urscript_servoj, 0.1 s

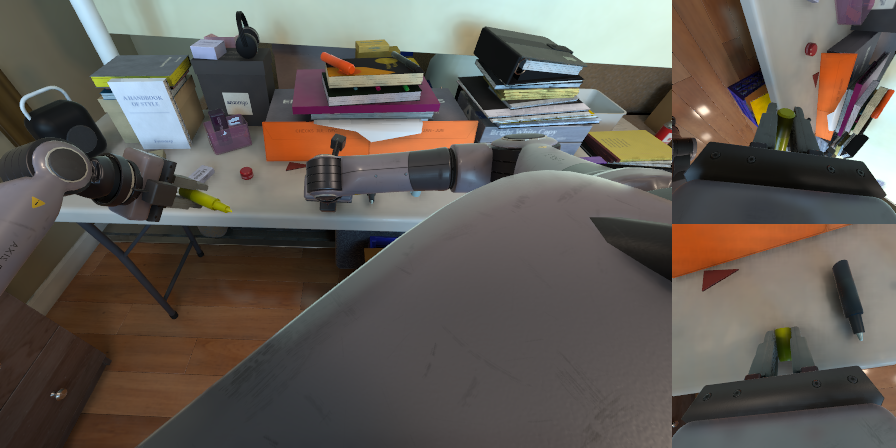R joints 49 55 -68 101 -154 82 95, 508 -401 19, 45 -46 -77, -72 -70 -1, 22. L joints 69 -7 -60 50 -108 59 63, 579 -140 136, 22 -66 -71, 24 -68 70, 22. Torso joints 305. Camera 117 -54 488, 50 -46 -73, -68 -73 0
servoj([0.8583, 0.9658, -1.1911, 1.7580, -2.6946, 1.4393, 1.6509]) # right
rq_move(196) # right
servoj([1.2115, -0.1166, -1.0459, 0.8702, -1.8831, 1.0257, 1.1006]) # left
rq_move(195) # left
set_torso([0.305])

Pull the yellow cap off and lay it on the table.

servoj([0.8587, 0.9671, -1.1905, 1.7579, -2.6923, 1.4381, 1.6494]) # right
rq_move(125) # right
rq_move(255) # left
